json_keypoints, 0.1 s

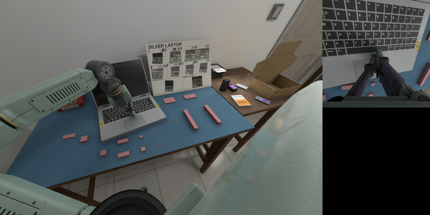R 624 -176 47, -6 -27 -96, -19 -94 27, 0. Base. Head -38 44. Camera 221 -50 463, 57 -44 -69, -61 -79 0
{"arm": {"points": [630.8, -143.8, 162.7, 625.7, -166.6, 44.5, 621.8, -185.4, 50.0]}, "base": [0.0, 0.0, 0.000], "head": [-0.657, 0.764]}

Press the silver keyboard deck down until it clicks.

{"arm": {"points": [627.8, -136.2, 187.9, 626.6, -140.2, 64.3, 615.0, -196.7, 80.8]}, "base": [0.0, 0.1, 0.000]}
